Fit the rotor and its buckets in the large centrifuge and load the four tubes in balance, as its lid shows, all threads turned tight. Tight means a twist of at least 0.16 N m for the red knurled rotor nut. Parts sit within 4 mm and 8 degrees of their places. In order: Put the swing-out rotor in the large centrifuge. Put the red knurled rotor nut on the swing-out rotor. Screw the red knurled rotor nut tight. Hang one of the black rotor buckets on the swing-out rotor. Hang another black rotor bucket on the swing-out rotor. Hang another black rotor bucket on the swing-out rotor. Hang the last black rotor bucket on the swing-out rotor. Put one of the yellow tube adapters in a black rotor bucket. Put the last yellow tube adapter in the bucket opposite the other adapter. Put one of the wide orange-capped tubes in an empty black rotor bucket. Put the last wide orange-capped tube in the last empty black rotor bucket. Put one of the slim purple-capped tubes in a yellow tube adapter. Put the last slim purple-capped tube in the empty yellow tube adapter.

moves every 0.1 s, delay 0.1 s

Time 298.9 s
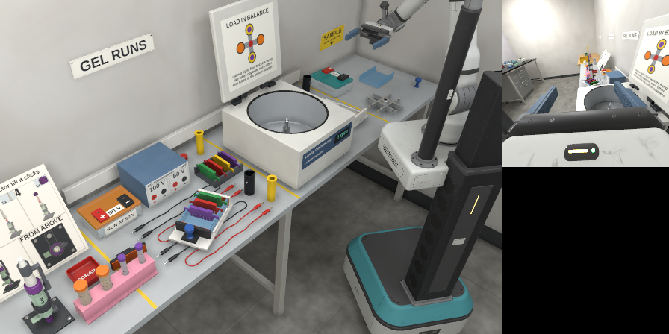C538 R605667644428507431431504572110e673600623

hold
B500500502
B500500509
B500500520
B500500533
R499500499 B500500546
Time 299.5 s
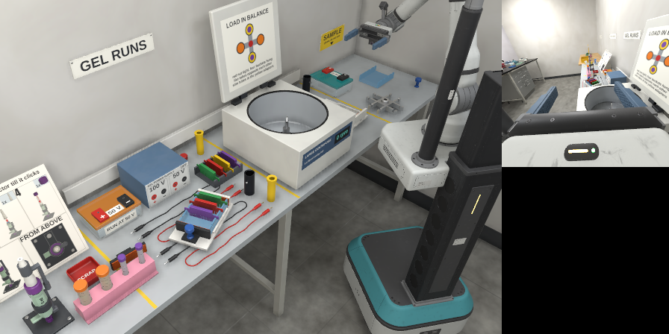C538 R604667643430507429429504571110e672600623

B501501558
R500500499 B501501569
B501501579
R500500499 B501502589
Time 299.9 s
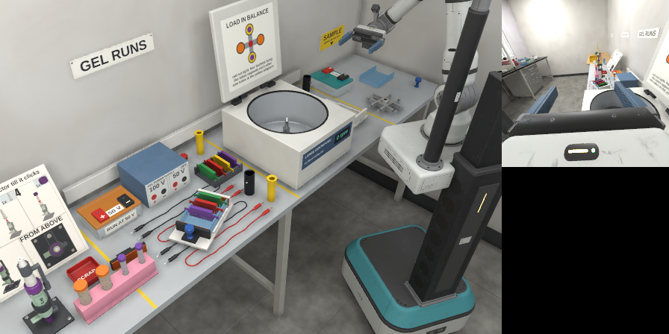C538 R597668633438507422422504562110e668599621

B502503598
R498501500 B501503603
B500503608
B502507610
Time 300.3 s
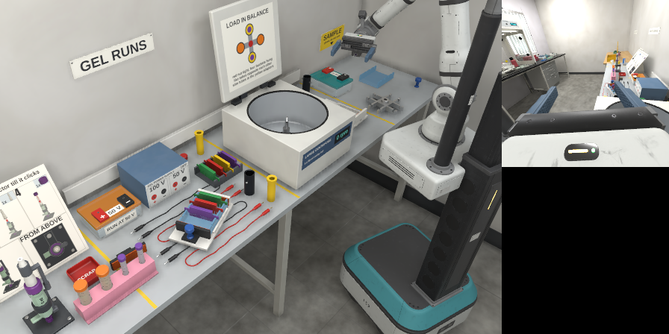C538 R590668612456507410410504544110e662600617

R496501500 B502507609
B498504607
R508497499500499501500 B500508605
B501512595
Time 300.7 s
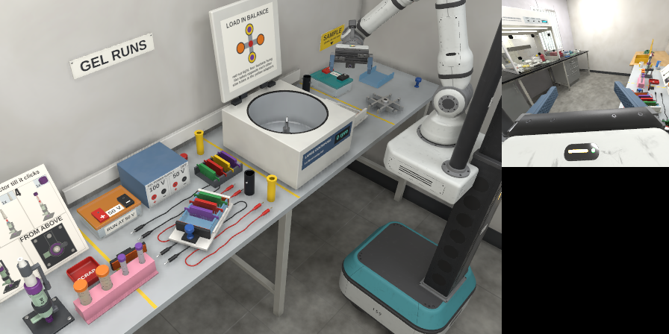C538 R585667582486507401401503514110e650599607

R491503500500500499500 B497507586
R509496502 B497508588
R504498500 B499514577
B498512572
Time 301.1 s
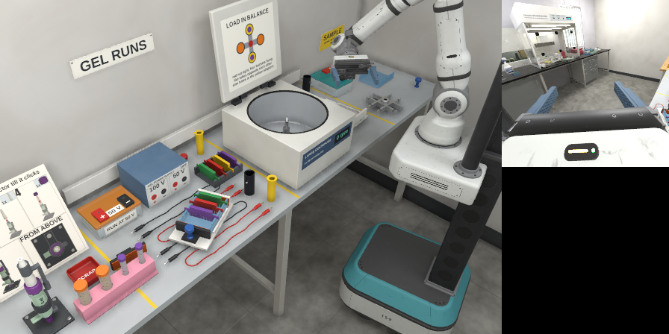C538 R585668561506507400400504494110e646599600

B498511571
B501514562
B501515552
B500513543
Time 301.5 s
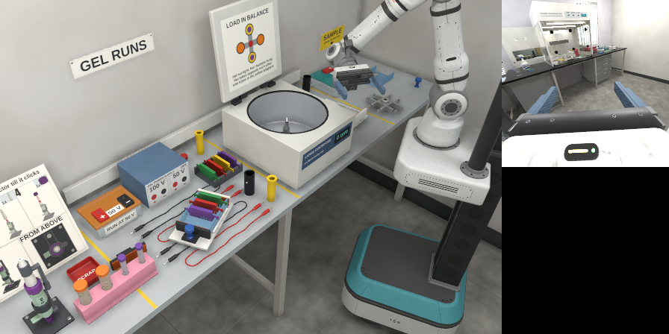C538 R589668547521507402402504479110e644600594

R506497504 B501514535
B502515523
B506515520
B516515526
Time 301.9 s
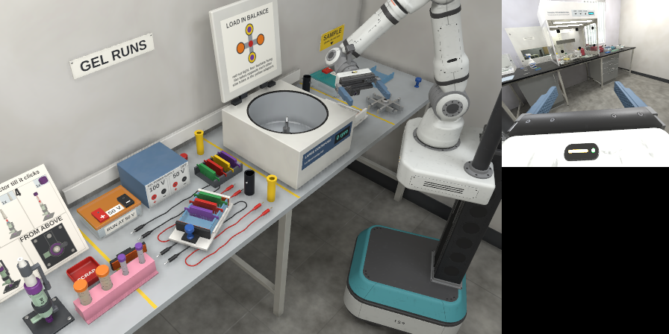C538 R593668542526507404404504474110e645600592

R499500500 B528516533
B537514537
B542512541
B543512545
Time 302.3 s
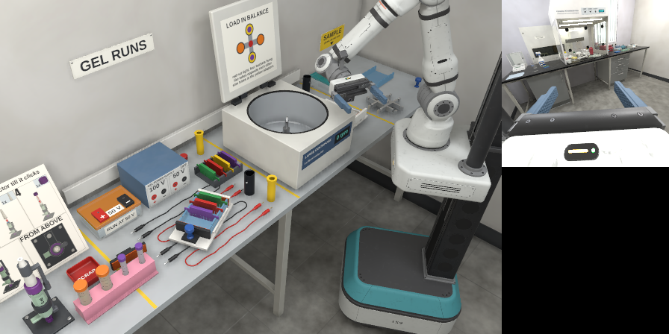C538 R588668534538507408407504462110e635600589

B538513543
B528512532
B515513513
R502499501
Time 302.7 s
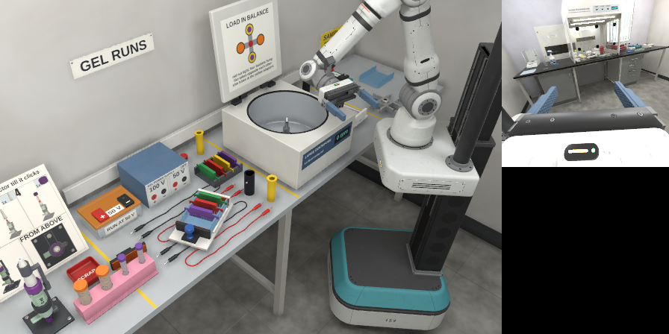C538 R582667526549507413413504451110e620600586

hold
hold
hold
hold
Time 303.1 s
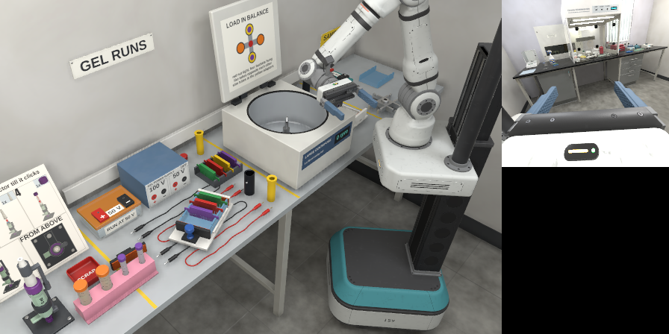C538 R581667527549507413413504451110e620600587

hold
hold
hold
R503500506500500500460 B500500500
R506502513500500500460
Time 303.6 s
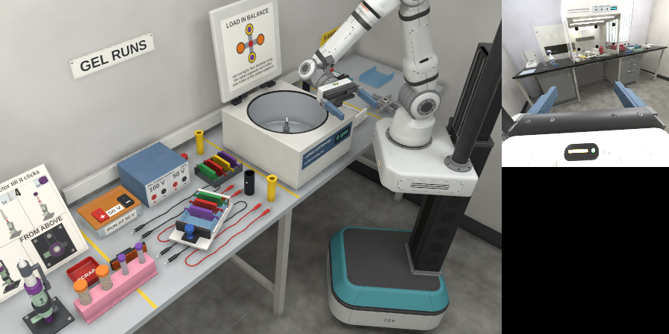C538 R581667527549507413413504452110e620600587

R511507525502500502460
R515514535504500503500
R518519543507499505460
R520522546510499508461
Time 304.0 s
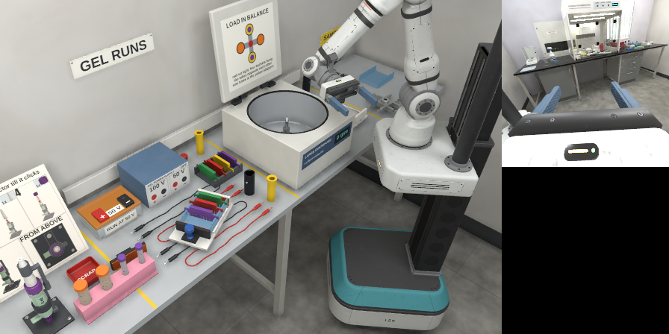C538 R586671537548510413412503452092e623599590

R520523545513498510500
R519523544515496511500
R518522545515495511500
R519521546515494511500
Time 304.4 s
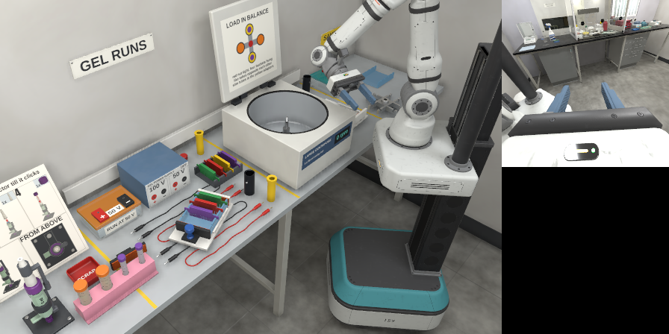C538 R594680556547531417413500450056e631597594

R520521547515492511500
R520520548515491510500
R519520549514489509500
R520519550514488508500
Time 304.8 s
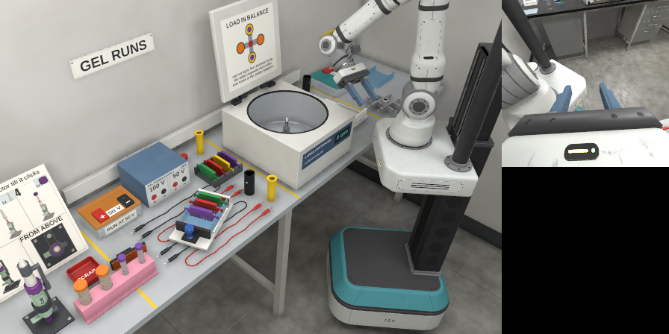C538 R603690578548557433419498441053e641595594

R521518551513487508500
R521518551512486507500
R521518552511485506500
R520517552511484505500
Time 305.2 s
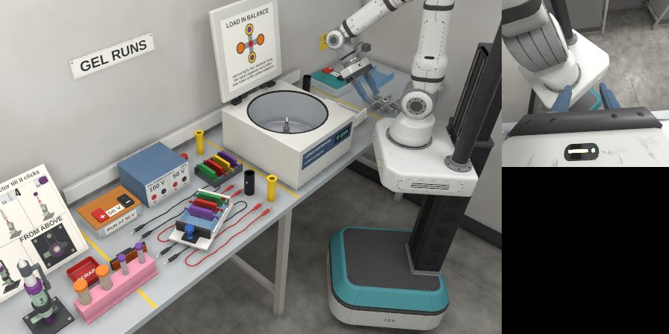C538 R611697597551571451430501429053e644595594

R521516552510482504500
R521516551508482503500
R520515551507481502500
R519515550506481502500
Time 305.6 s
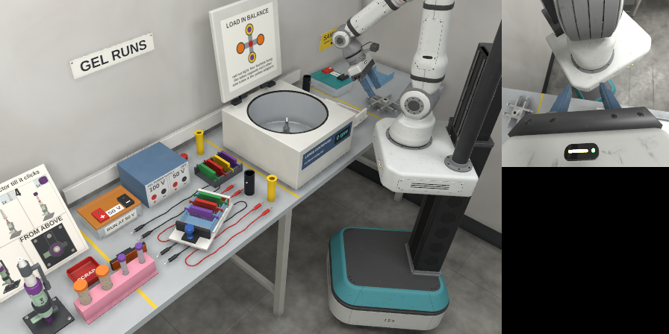C538 R621705622556580476451508413053e643595596

R519515549505481501500
R519515548504480501500
R519514547503480500500
R518514546502480499500
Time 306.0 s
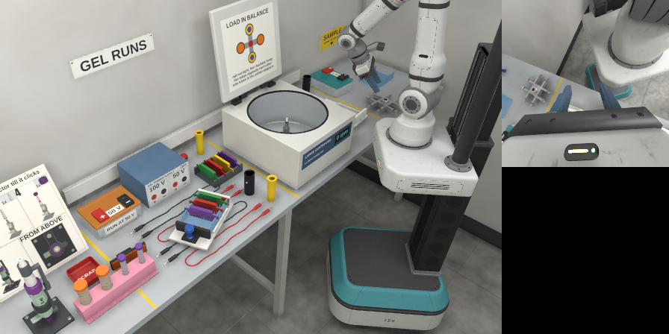C538 R629711640558581494473513405053e641596599

R517514546501480499500
R517514545500481499500
R517514543499481499500
R516514543498480498500
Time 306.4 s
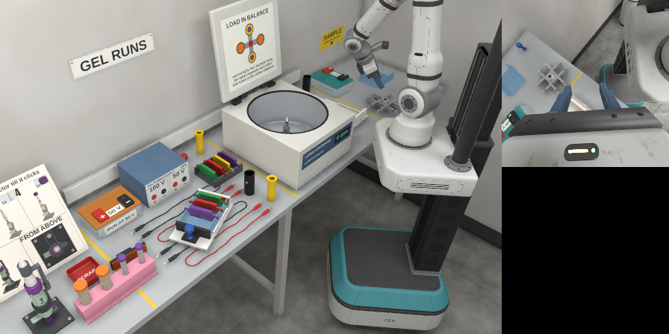C538 R637717659558581511500513401053e638597606

R516514542498480498500
R515514541497481498500
R516515540497481498500
R516517541496482498500
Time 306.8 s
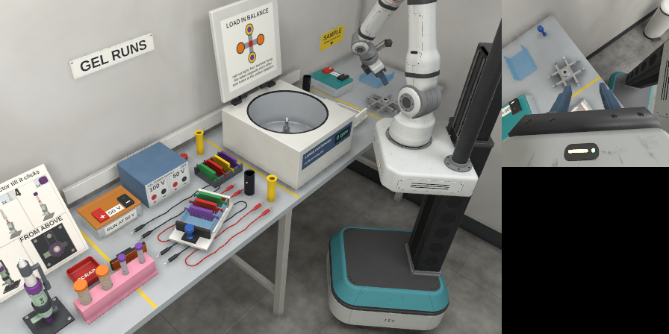C538 R644723677556580523528509404053e636599617

R517521543496483498500
R518525543496485498500
R517527536497489499500
R514527527499493500500
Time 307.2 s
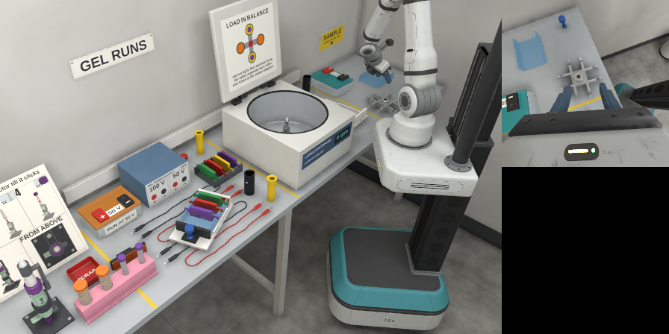C538 R652731694552580531550502413053e636605631

R510522517500497500500
R506516509
R502508503
R500502501
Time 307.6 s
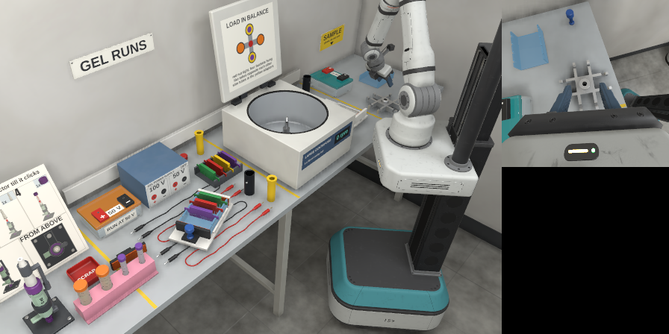C538 R657741703550580533555500416053e637611644

hold
hold
R500500501
R501502501
R503513503
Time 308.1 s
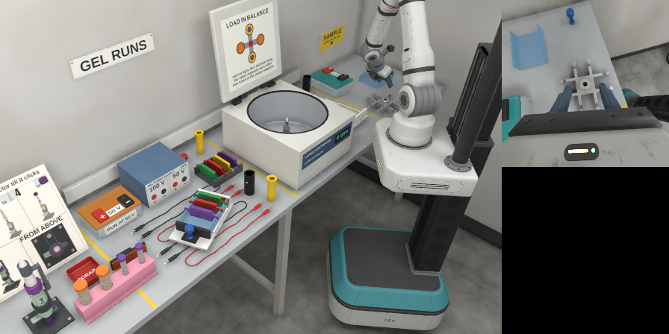C538 R657742703550580533555500416053e637611644

R505524506
R507531509499499500500
R508531509
R507524506
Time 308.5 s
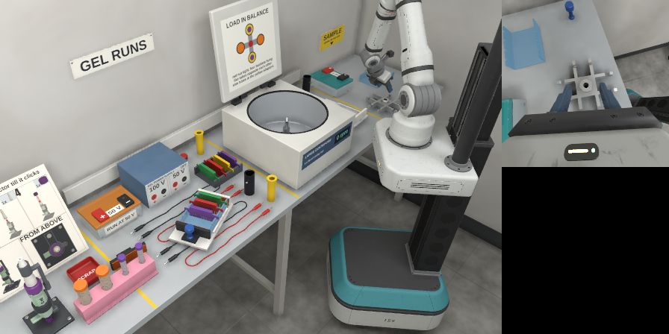C538 R659750705550580533555500417053e637617652

R505515504
R502507501
hold
hold
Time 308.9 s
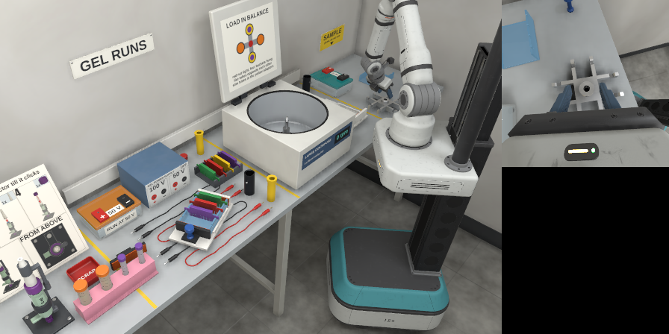C538 R661758707550580533556500417053e637623659

R500500500
hold
R501503501
R502507501
R503512502
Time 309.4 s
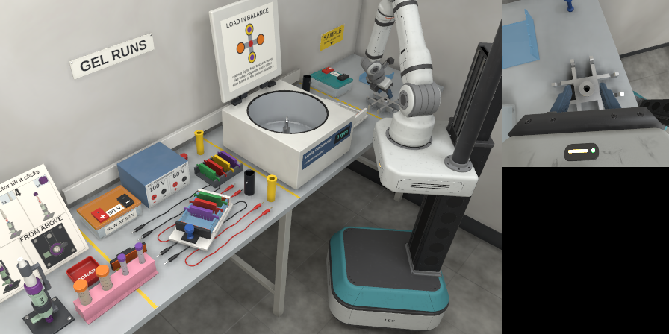C538 R662759708550580533556500417053e637624660

R504515503501501499500
R504513502
R503509501500500500460
R502505500500500500460
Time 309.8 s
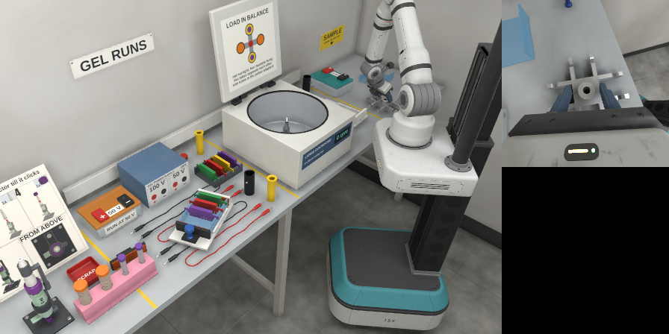C538 R663764708551579533555500416053e637628664

R501502501500500500460
R500501501500500500460
R500500500500500500490
R500500500500500500490
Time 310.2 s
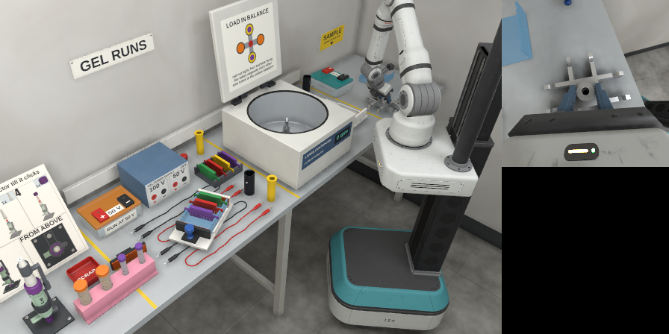C538 R663766709551580533555500416035e638629665

R500500500500500500490
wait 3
R500493500
R499485499500499500500
R492472496500498500500
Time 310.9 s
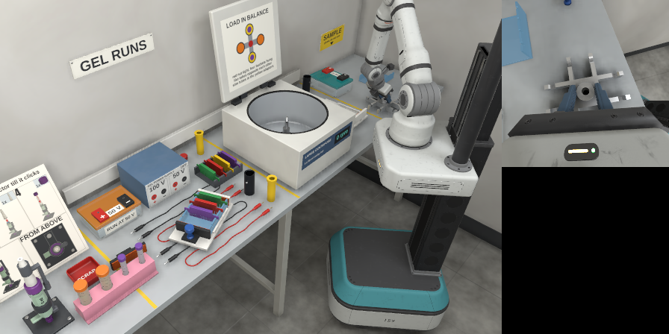C538 R663765709551580533555500416035e638629665

R483462490500496500500
R472459486500493500500
R465462482500489500500
R461466480500485500500
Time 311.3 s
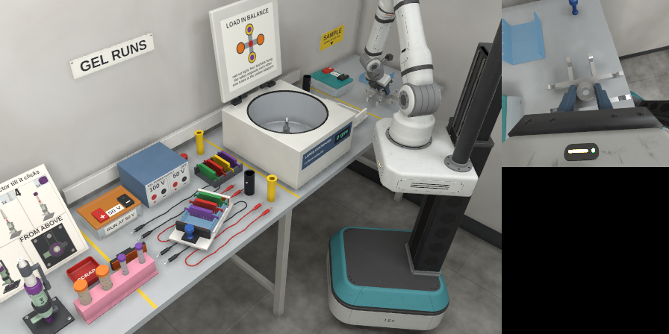C538 R657751705548580536560500420035e636617652

R459468478500482500500
R457470477500481500500
R457471477500481500500
R456473477500481500500
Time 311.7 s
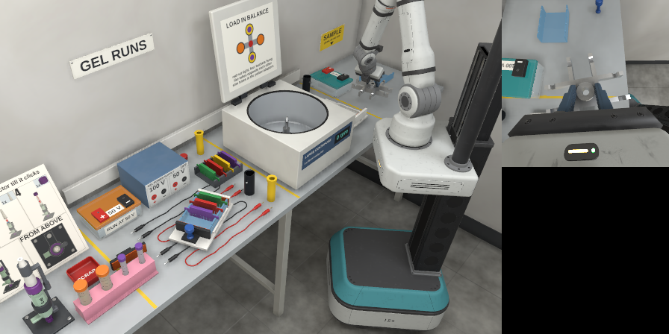C538 R639737696538580547578500437035e632606633

R456473476500481500500
R455474475500481500500
R455475475500481500500
R455477474500480500500
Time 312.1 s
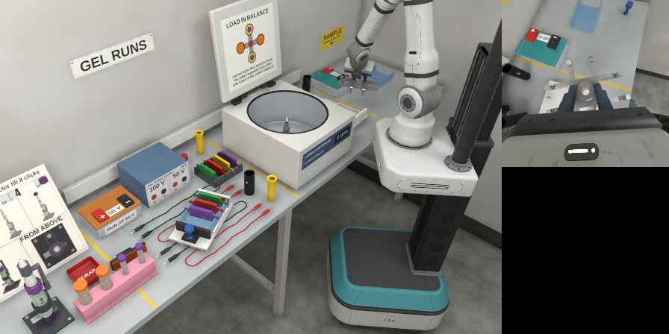C538 R620726686524580555592499461035e633599614

R455478472500480501500
R454480471500481501500
R454482470500481500500
R453484469500481500500
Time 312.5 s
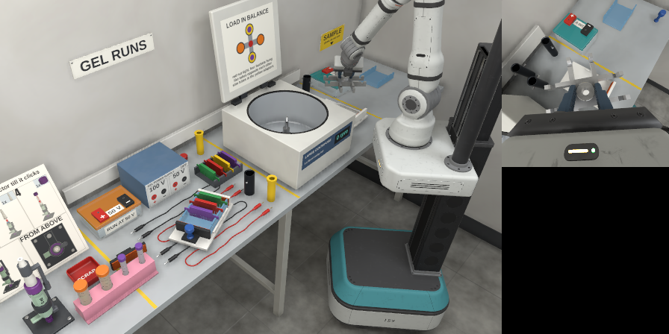C538 R601717674507580560599500489035e638596601

R453486468500481500500
R453489466500480501500
R453493465500480501500
R454495464500481500500
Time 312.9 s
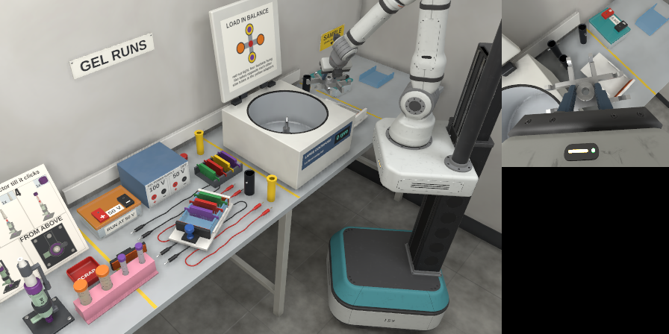C538 R581711660490580559599500517035e641595595

R454498463500481500500
R454502463500481500500
R455506463500481500500
R456510463500482501500
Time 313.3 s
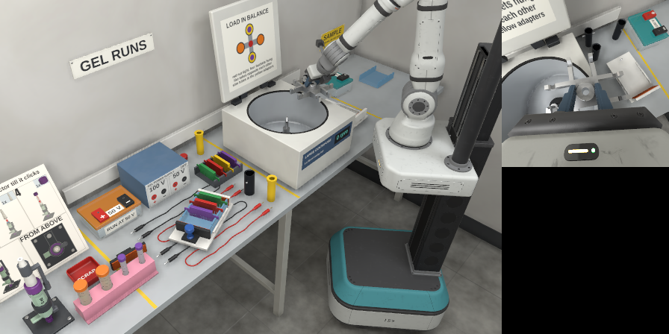C538 R562711644475580554590499543035e637596594

R459514463500485501500
R465518468500490500500
R472521474499493500500
R482519484
